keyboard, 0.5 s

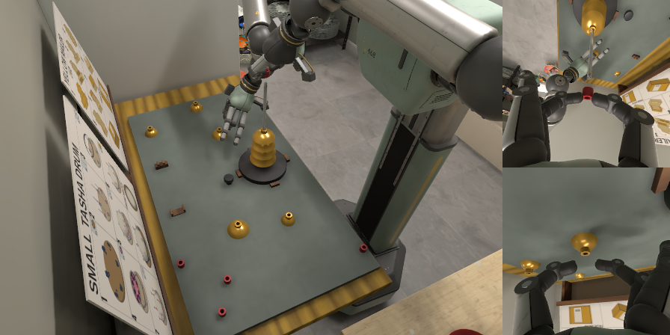R -87 730 867, -52 85 -10, 13 -4 -99, 25, tips 0 -22 129, 23 102 129, 0 20 131, -23 102 129. L 39 447 719, -28 84 45, -81 4 -58, 11, tips 0 17 129, 23 -84 143, 0 -12 131, -23 -78 145. Base. Camera 1680, 0 74 67, 100 0 0

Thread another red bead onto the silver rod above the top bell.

R> x1 L> f14 l1 x11
